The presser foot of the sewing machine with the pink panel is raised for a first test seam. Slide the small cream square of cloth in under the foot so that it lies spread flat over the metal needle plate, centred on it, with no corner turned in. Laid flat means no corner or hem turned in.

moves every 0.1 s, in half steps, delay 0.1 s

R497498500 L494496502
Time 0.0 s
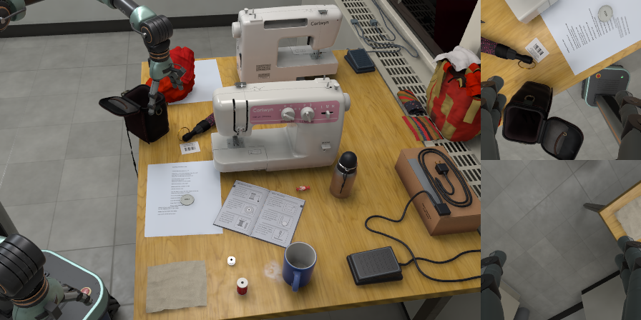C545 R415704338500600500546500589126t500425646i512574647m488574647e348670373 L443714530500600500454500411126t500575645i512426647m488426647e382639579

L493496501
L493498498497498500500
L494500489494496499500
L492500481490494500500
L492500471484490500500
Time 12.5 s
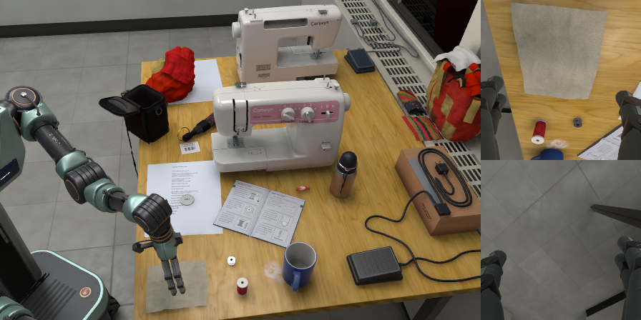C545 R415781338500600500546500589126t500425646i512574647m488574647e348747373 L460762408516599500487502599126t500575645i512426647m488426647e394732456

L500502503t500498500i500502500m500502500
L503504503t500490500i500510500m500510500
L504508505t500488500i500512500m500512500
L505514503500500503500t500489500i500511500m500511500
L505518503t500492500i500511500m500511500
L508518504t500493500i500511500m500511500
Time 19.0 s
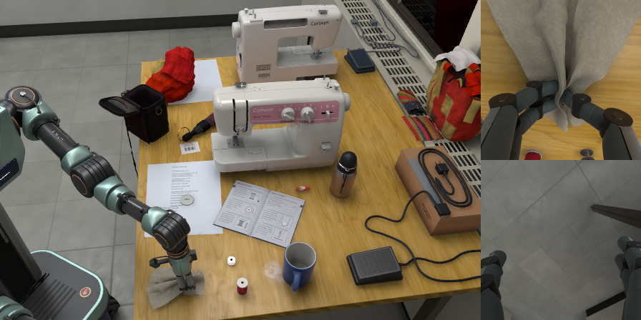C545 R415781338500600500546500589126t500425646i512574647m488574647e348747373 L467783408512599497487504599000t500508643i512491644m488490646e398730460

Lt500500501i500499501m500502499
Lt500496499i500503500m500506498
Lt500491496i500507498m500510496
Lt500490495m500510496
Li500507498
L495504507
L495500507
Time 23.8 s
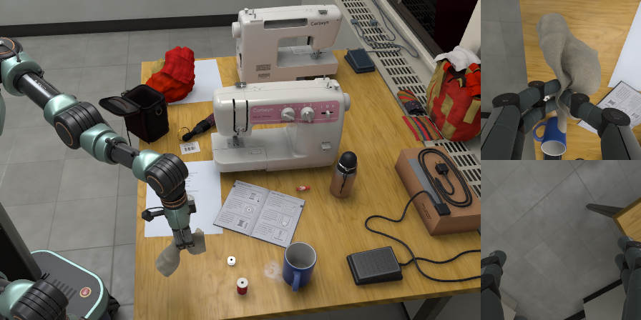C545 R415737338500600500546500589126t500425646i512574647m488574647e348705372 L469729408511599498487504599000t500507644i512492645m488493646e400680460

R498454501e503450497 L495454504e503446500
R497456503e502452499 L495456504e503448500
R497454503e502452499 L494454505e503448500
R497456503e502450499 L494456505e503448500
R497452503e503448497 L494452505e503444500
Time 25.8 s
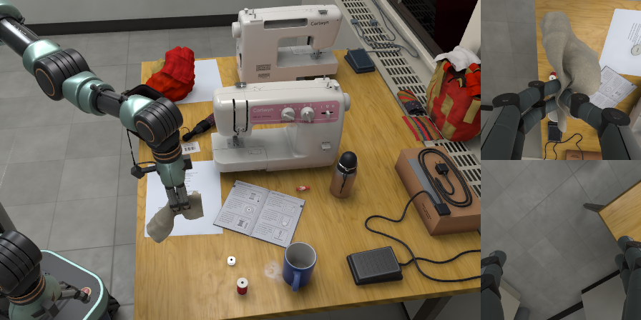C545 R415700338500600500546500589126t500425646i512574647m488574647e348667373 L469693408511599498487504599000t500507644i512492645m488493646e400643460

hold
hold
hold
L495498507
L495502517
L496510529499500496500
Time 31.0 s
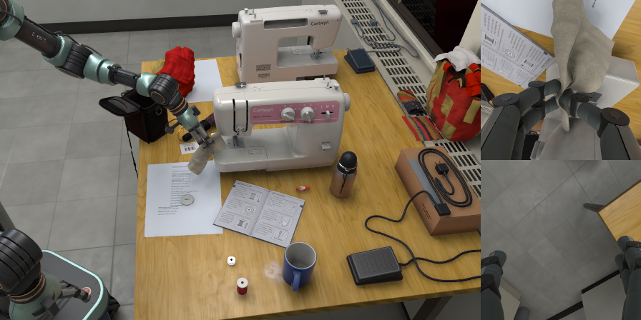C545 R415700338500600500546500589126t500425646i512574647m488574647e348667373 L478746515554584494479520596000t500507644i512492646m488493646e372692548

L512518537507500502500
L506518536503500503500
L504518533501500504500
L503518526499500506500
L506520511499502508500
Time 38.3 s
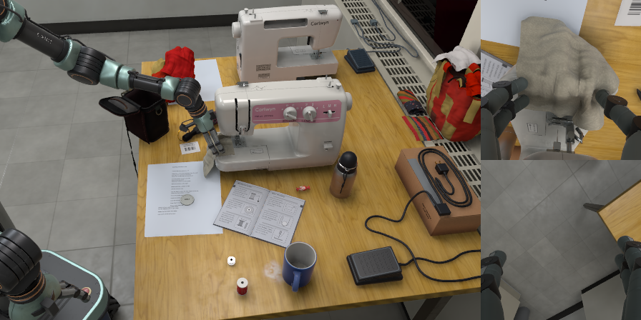C545 R415700338500600500546500589126t500425646i512574647m488574647e348667373 L483759527536593504480503598073t500547646i512456647m488457647e385689537

Lt500495500
Lt500498500
Lt500496499i500504499m500504499
hold
Lt500497500i500503500m500503500
Lt500497500i500502500
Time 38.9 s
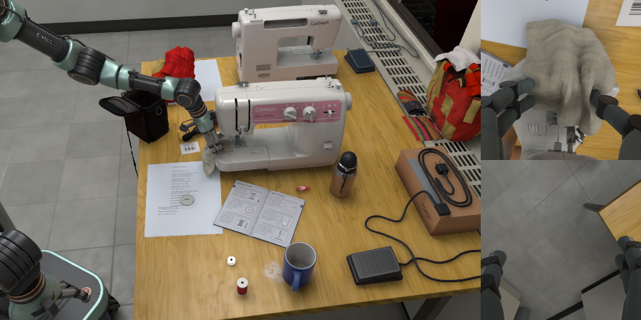C545 R415700338500600500546500589126t500425646i512574647m488574647e348667373 L483759526536593504480504598060t500540645i512463646m488463646e385689537

hold
Lt500499500i500499500m500499500
L496502498t500507501i500491501m500491501
L497502497500500500500t500516501i500480501m500480501
Lt500521500i500478500m500478500
L497504500t500520499i500481499
Lt500516498i500486498
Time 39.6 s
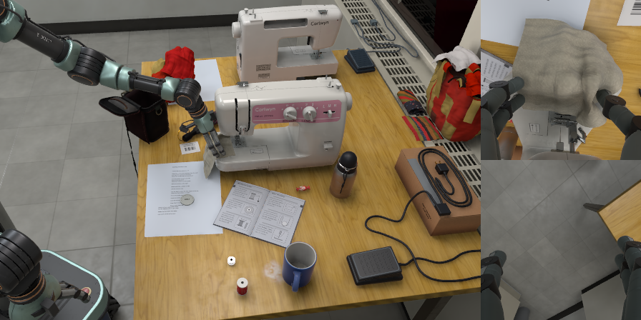C545 R415700338500600500546500589126t500425646i512574647m488574647e348667373 L484759526536593504480503598092t500555646i512446647m488446648e385690536

L496498501t500511498i500491498
L496488501i500498500
L493478501501498494500t500502499i500502500
L487472500502498477500t500496501i500504501m500499500
L483474498503500472500t500494502
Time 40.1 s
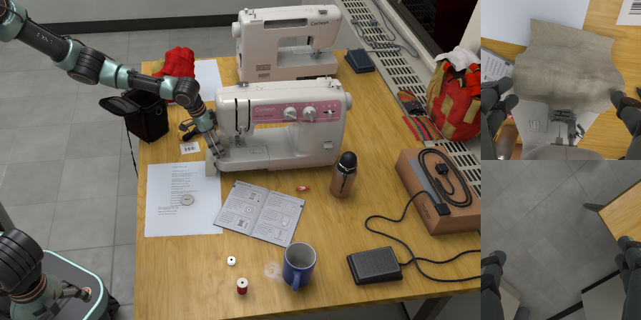C545 R416700338500600500546500589126t500425646i512574647m488574647e348667373 L483757526539592505479504598111t500568644i512438646m488441647e384690538

hold
L496492498t500496501
Lt500498500
hold
hold
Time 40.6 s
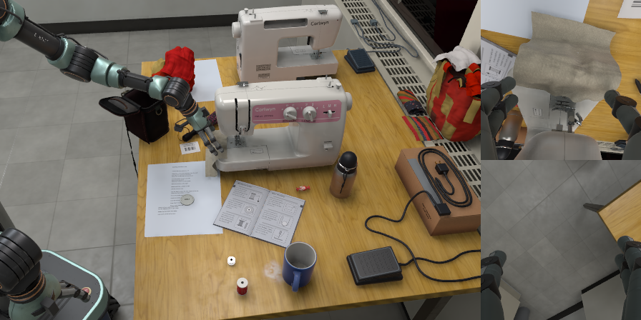C545 R415700338500600500546500589126t500425646i512574647m488574647e348667373 L482754526548588506480505598104t500561646i512440647m488440647e377692543

L496496501501500494500t500498500i500504500m500502500
L494496502500500487500t500490500i500512500m500511500
L493496504500500482500t500489500i500512500
L494496502501500479500t500490500i500511500m500511500
L494498502502502477500t500494500i500505500m500504500
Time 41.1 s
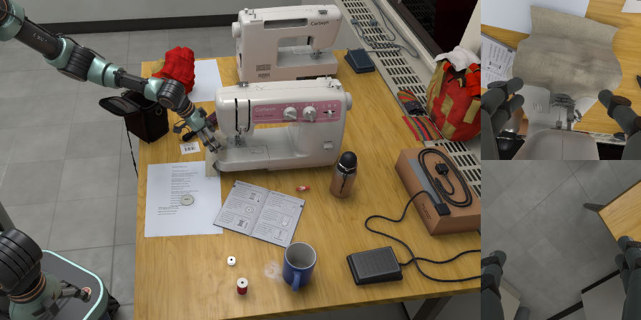C545 R415700338500600500546500589126t500425646i512574647m488574647e348667373 L482754526556583506480506598085t500552646i512450647m488449647e374692545

L494498499502502477500t500496500i500504500m500504500
L494498502502500477500t500504500i500503500
L494498502501500476500t500493500i500512499m500512499
L494498502501502476500t500498500i500501500m500502500
L494500502501502479500t500490500i500506500m500507500
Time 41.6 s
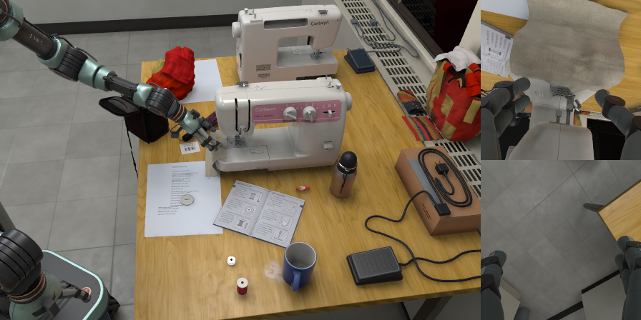C545 R415700338500600500546500589126t500425646i512574647m488574647e348667373 L481754527572569507483509598072t500548646i512459646m488458647e366694548

L497502503501500479500t500500499i500495501m500496500
L498508501501500479500t500501500i500496500
L501514502503498482500
L503516500501498486500
L502516499501500492500
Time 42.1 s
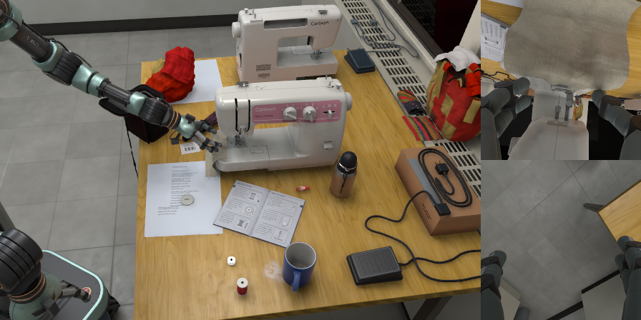C545 R415700338500600500546500589126t500425646i512574647m488574647e348666373 L482756527583556508484510598073t500546646i512456647m488456647e361697546

L499516498
L497512500
L497508500
hold
L496506501
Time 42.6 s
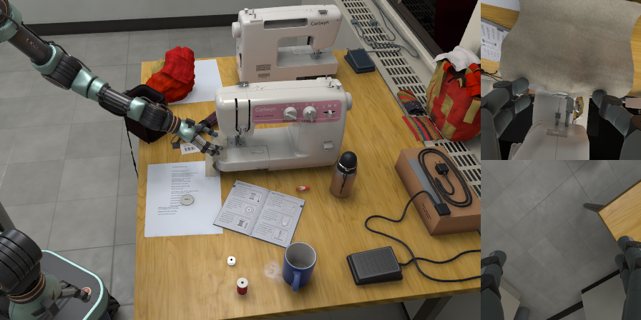C545 R415700338500600500546500589126t500425646i512574647m488574647e348666373 L482759527584553507485510598074t500546646i512455646m488455646e362698543

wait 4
Lt500500499
hold
hold
Lt500501500
hold
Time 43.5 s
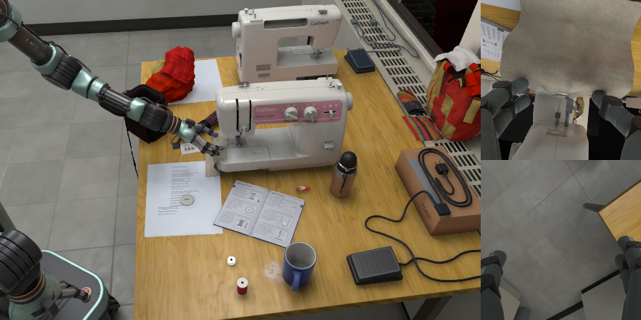C545 R415700338500600500546500589126t500425646i512574647m488574647e348666373 L483759527585553507485510598073t500545645i512454646m488455646e362699543

Li500501501
hold
Lt500502501
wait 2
Li500501500
hold
Lt500502500
Li500501499
Li500500499
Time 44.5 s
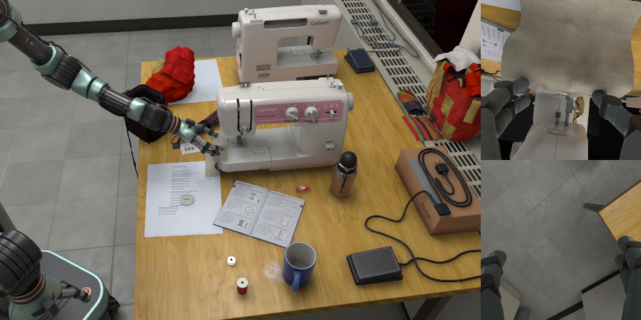C545 R415700338500600500546500589126t500425646i512574647m488574647e348666373 L483759527585553507486509599073t500546646i512455647m488455646e362699543

hold
Li500499500
hold
hold
hold
hold
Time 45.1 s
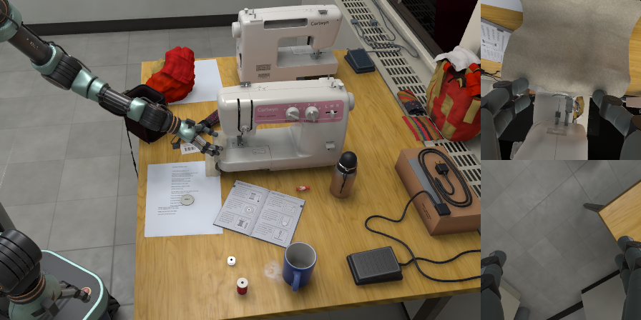C545 R415700338500600500546500589126t500425646i512574647m488574647e348666373 L483759527585553507486509599074t500547646i512455646m488455646e362699543

hold
hold
hold
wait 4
Lt500500499
hold
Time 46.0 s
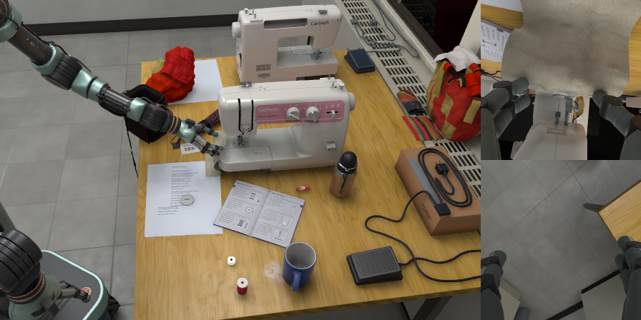C545 R415700338500600500546500589126t500425646i512574647m488574647e348666373 L483759527585553507486509599074t500547646i512455646m488455646e362699543

hold
hold
hold
Lt500501501
hold
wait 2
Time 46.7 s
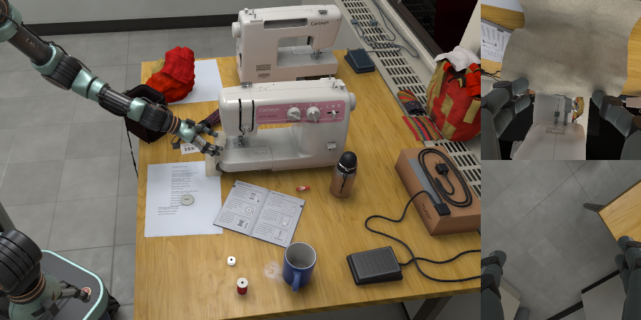C545 R415700338500600500546500589126t500425646i512574647m488574647e348666373 L483759527585553507486509599073t500546645i512455646m488455646e362699543

hold
L498504507498494501500
L500504510497490500500t500502500
L503504513499488498500
L504504517500486497500
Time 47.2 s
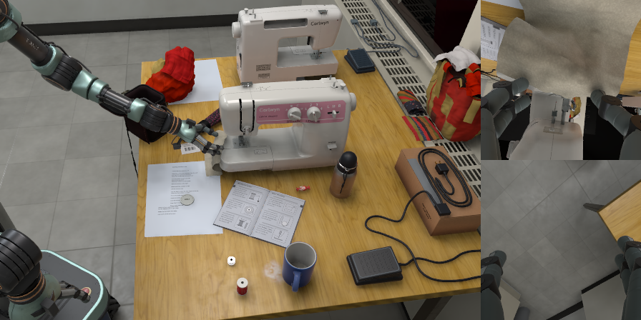C545 R415700338500600500546500589126t500425646i512574647m488574647e348666373 L483759528585552511482510598072t500544645i512455646m488455646e362699542

L505504519500486497500t500504500
L508504519500486497500
L511504514501490494500
L515504509501494494500i500502500
L515504506501496494500i500503500
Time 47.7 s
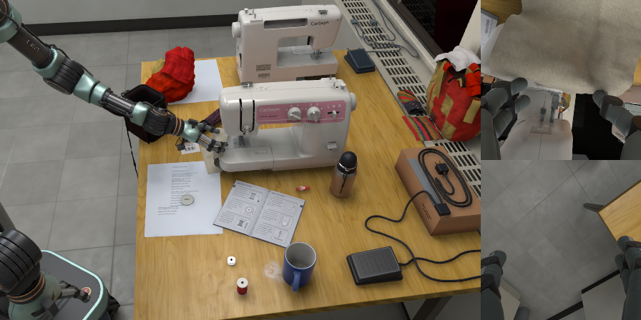C545 R415700338500600500546500589126t500425646i512574647m488574647e348666373 L486759531585548519473510596076t500547645i512454646m488455646e364700539

L515504506501498494500
L514504504502498496500
L511504504500500497500t500500501
L505504503500500497500t500499501i500501501
hold
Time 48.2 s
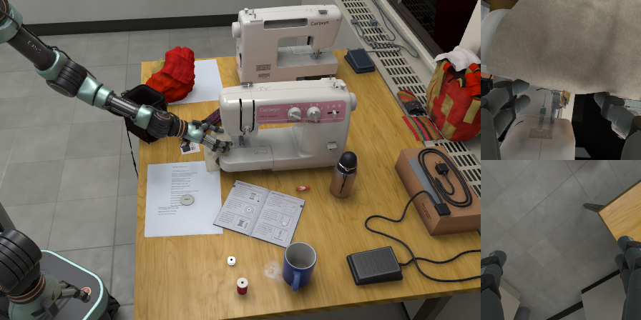C545 R415700338500600500546500589126t500425646i512574647m488574647e348666373 L490759532587544520473510596076t500549646i512456646m488455646e368700535

Lt500498500
Lt500498500
L500504503t500497499
L505504503502498499500
L514504504502498496500
L521504506502498493500t500498500
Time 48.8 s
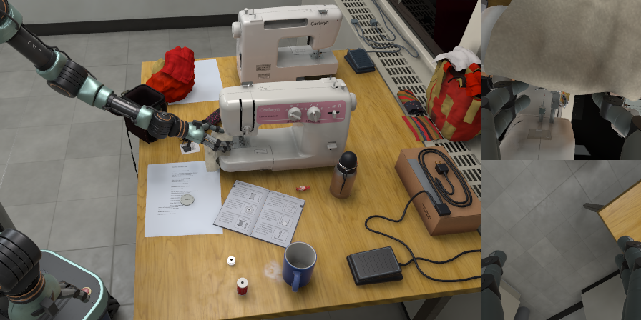C545 R415700338500600500546500589126t500425646i512574647m488574647e348666373 L491759532588543521472510595074t500546645i512455647m488455646e368699535

L522504505504498492500
L524504504502498490500
L527504501502498490500
L527504501504498492500
L527504501504498492500t500501500
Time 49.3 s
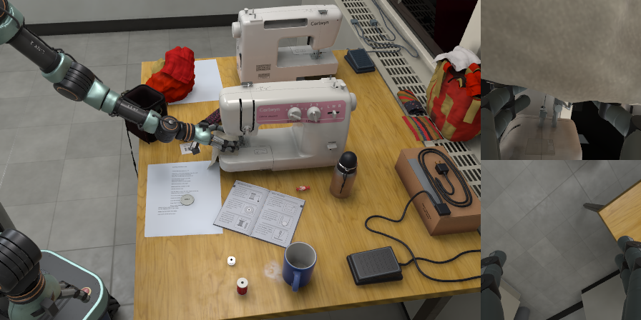C545 R415700338500600500546500589126t500425646i512574647m488574647e348666373 L498759533591535523472511595072t500545645i512455647m488455646e376698528

L521504501502498493500
L516502500501498494500
L506496501t500501500
L497490503i500500499
L490486503501500502500t500501501i500499500
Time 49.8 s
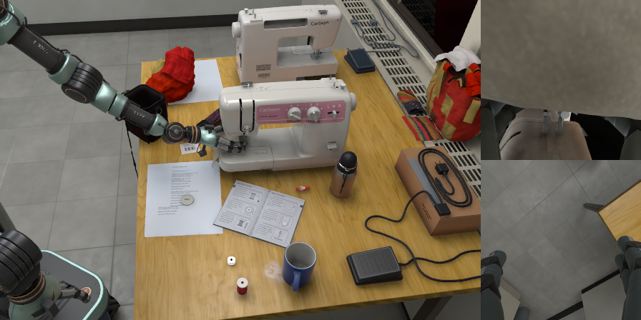C545 R415700338500600500546500589126t500425646i512574647m488574647e348667373 L502759532592530524472511595073t500546645i512456647m488455646e384694522

L484484500500500503500
L486488499500502503500i500499500
Lt500500499
Lt500500499
hold
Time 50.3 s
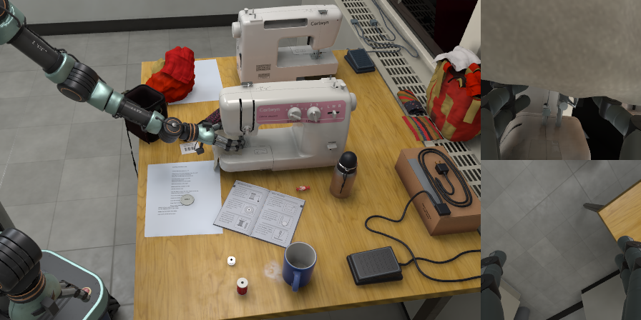C545 R415700338500600500546500589126t500425646i512574647m488574647e348667373 L500758532592532523472511596074t500546646i512455647m488455646e379697526

L497496500
hold
hold
hold
hold
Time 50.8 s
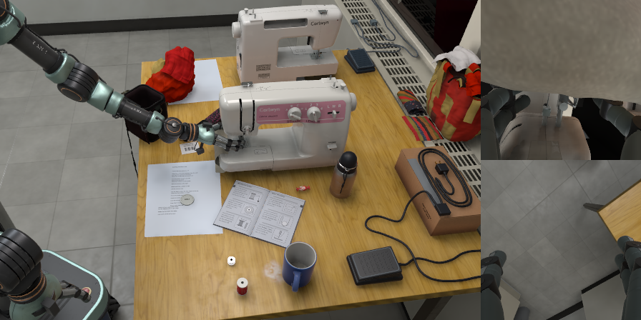C545 R415700338500600500546500589126t500425646i512574647m488574647e348667373 L500758533592532523472511596074t500546645i512455647m488455646e379697526

hold
hold
hold
hold
L485494497500500503500t500497500i500503500m500503500
L472492497t500495500i500505500m500505500
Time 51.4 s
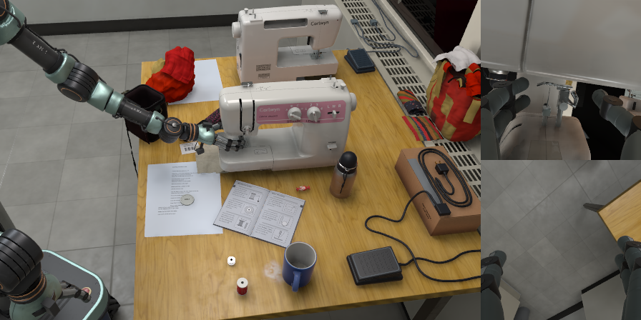C545 R415700338500600500546500589126t500425646i512574647m488574647e348667373 L500758533592532523472511596074t500546645i512455647m488455646e379697526

L456488497498502507500t500495500i500505500m500505500
L447484495496504511500t500495500i500505500m500505500
L444480494495506517500t500495500i500505500m500505500
L448482496496506521500t500495500i500505500m500505500
L452482498496506524500t500495500i500505500m500505500
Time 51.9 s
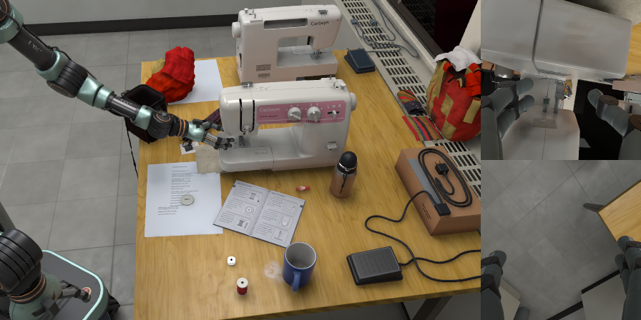C545 R415700338500600500546500589126t500425646i512574647m488574647e348667373 L490755531589540520473511596062t500540645i512461647m488461647e366700537

L453482500493508529500t500495500i500505500m500505500
L453480502490510532500t500495500i500505500m500505500
L454482504491510533500t500495500i500505500m500505500
L455484505491510533500t500495500i500505500m500505500
L460486504491510533500t500495500i500505500m500505500
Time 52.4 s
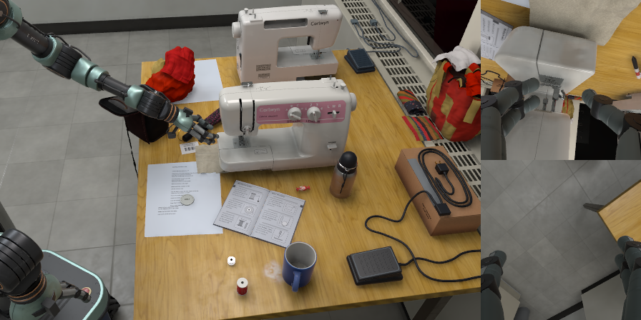C545 R415700338500600500546500589126t500425646i512574647m488574647e348666373 L478751531577563511478510597048t500533645i512468647m488468647e361693553

L463490505492508535500t500495500i500505500m500505500
L464492506494508536500t500495500i500505500m500505500
L464494506492508535500t500495500i500505500m500505500
L464494506492508535500t500496500i500505500m500505500
L467496504494508533500t500496500i500505500m500505500
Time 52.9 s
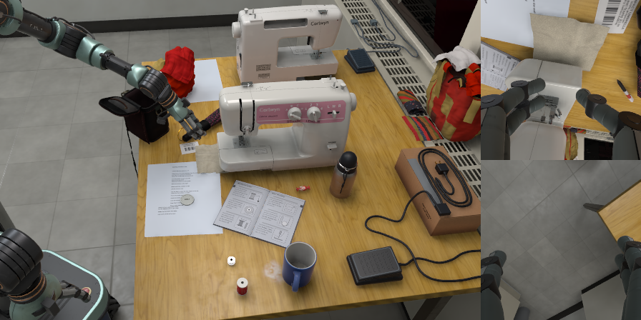C545 R415700338500600500546500589126t500425646i512574647m488574647e348666373 L468750533555584501483511598034t500526645i512475647m488475647e365682565

L473494504494506528500t500496500i500505500m500505500
L480496504495504519500t500496500i500505500m500505500
L488496502498502510500t500496500i500505500m500505500
Lt500496500i500505500m500505500
Lt500496500i500505500m500505500
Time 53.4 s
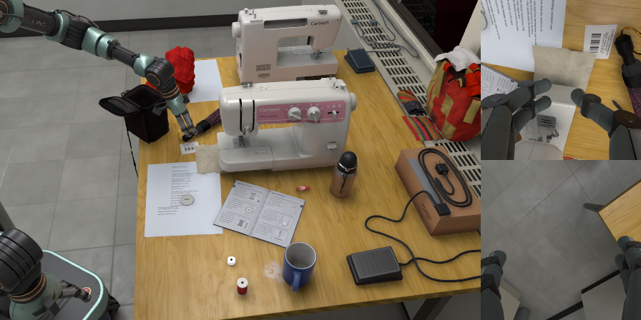C545 R415700338500600500546500589126t500425646i512574647m488574647e348666373 L462750534536593494485512598021t500520645i512482647m488482647e368678567

L497496500500500500500t500496500i500505500m500505500
Lt500496500i500505500m500505500
Lt500496500i500505500m500505500
Lt500496500i500505500m500505500
Lt500496500i500505500m500505500
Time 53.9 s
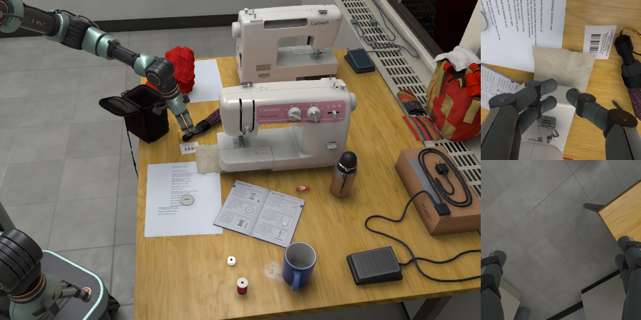C545 R415700338500600500546500589126t500425646i512574647m488574647e348667373 L461750534535593494485512598008t500514645i512488647m488489647e369678567

Lt500496500i500505500m500505500
R496502498 L496502498t500496500i500505500m500505500
R497514500e502512499 L496514498t500496501m500503500e501520494
R497532500e502530499 L497530500t500496501e502538496
R497546500e502542499 L497542500t500498499i500503499m500503499e502550496
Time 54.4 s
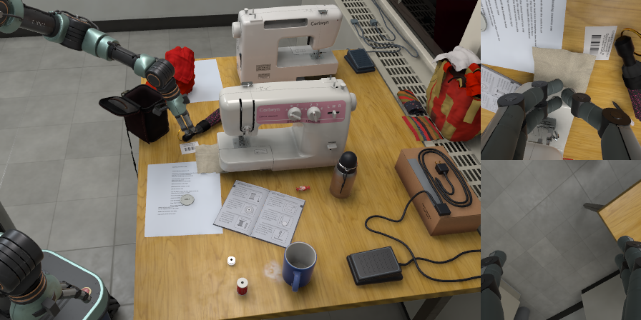C545 R415701338500600500546500589126t500425646i512574647m488574647e348668373 L461751534535593494485512598000t500509645i512495647m488495647e368679567

R497548500e500544500 L497546500t500495497i500505498m500505498e501552494
R497544500e500542500 L497542500t500494497e501548494
R494532499e502534499 L497530500t500492496i500506497m500506497e503538500
L497512500t500498499i500501499m500501499
L496500501
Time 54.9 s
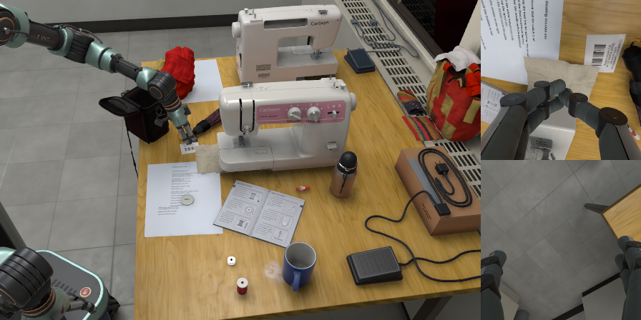C545 R415713338500600500546500589126t500425646i512574647m488574647e348679373 L462763534535593494485512598000t500506645i512497646m488497646e368690567

hold
hold
hold
L506504501501502504500
L515510503500502510500
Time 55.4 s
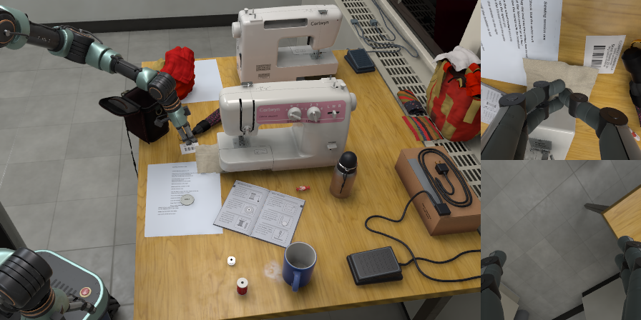C545 R415713338500600500546500589126t500425646i512574647m488574647e348680373 L461763534535593494485512598000t500506645i512497646m488497646e368691567

L531520506500504516500
L542530507501508520500
L545536505501508523500
L542538504502508522500
L530538502501506514500
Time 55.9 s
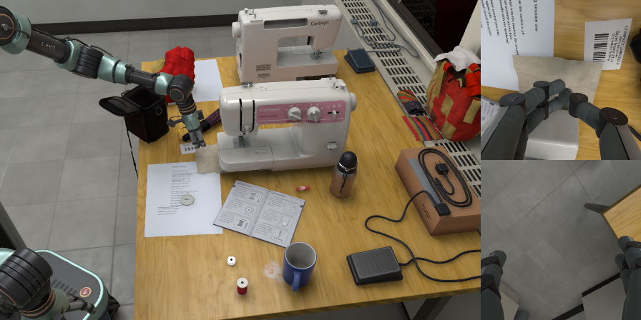C545 R415713338500600500546500589126t500425646i512574647m488574647e348680373 L470770535521598493488510599000t500506645i512497646m488497646e380698552

L516536500502502509500
L506530501
L500522500
L497516500
L499510498500500500500
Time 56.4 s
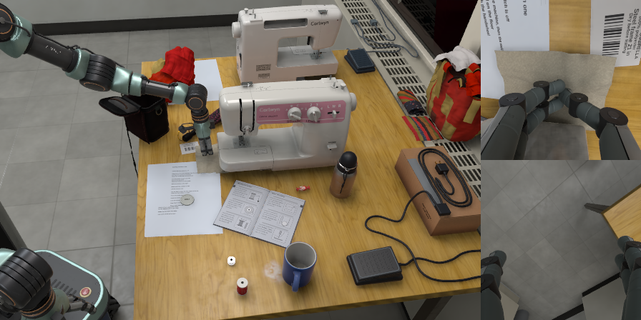C545 R415713338500600500546500589126t500425646i512574647m488574647e348680373 L475779535513599493490508599000t500506645i512497646m488497646e391697538

L499504498
hold
hold
hold
hold
hold
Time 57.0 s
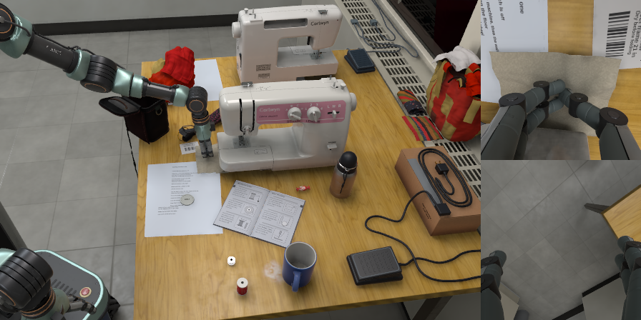C545 R415713338500600500546500589126t500425646i512574647m488574647e348680373 L475781535512599493490508599000t500506645i512497646m488497646e392696536

L497496500
hold
hold
R497498500 L496496501
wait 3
L499500498
hold
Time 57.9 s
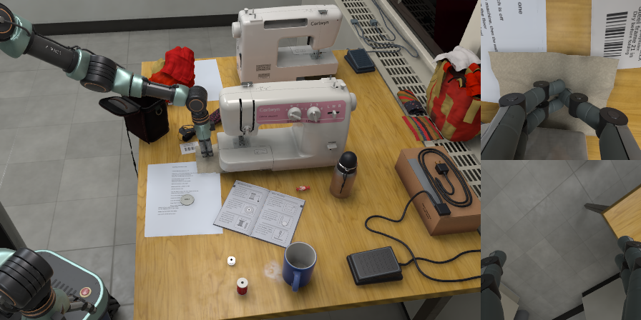C545 R415713338500600500546500589126t500425646i512574647m488574647e348680373 L475781536512599493490508599000t500506645i512497646m488497646e392696537

L496500498t500495498i500506498m500506498
L496500498t500491496i500509497m500509497
L496500498t500490496m500509497
L497498500t500491496
hold
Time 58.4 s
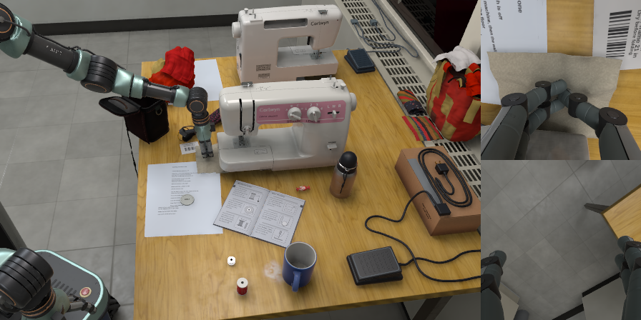C545 R415713338500600500546500589126t500425646i512574647m488574647e348680373 L475782535512599493490508599000t500505645i512499646m488499646e393696536

hold
L497498500
L497500500
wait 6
L492500499501500504500
L486502499500500510500
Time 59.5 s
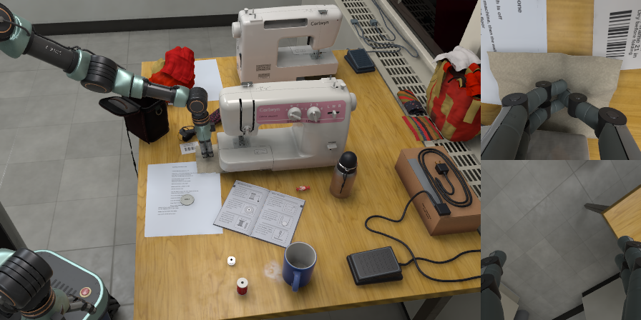C545 R415713338500600500546500589126t500425646i512574647m488574647e348680373 L475782535512599493490508599000t500505645i512499646m488499646e393696535

L480502498499500514500
L473502499499498514500
L467502501498494510500
L461502506498490504500
L458502509500490500500
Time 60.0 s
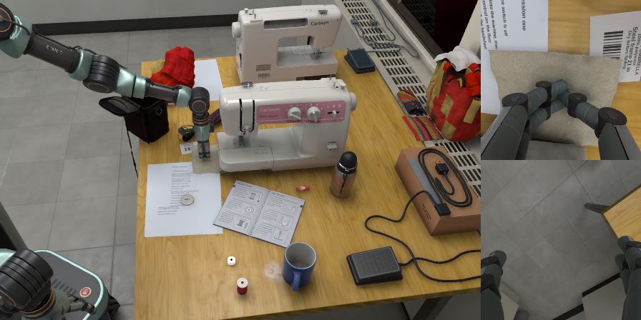C545 R415713338500600500546500589126t500425646i512574647m488574647e348680373 L471782535503600492488508599000t500505644i512499646m488499646e394695535

L458502509500490500500
L459502507498488501500
L459502507498488501500
L460502504500488500500
L461500506500490500500
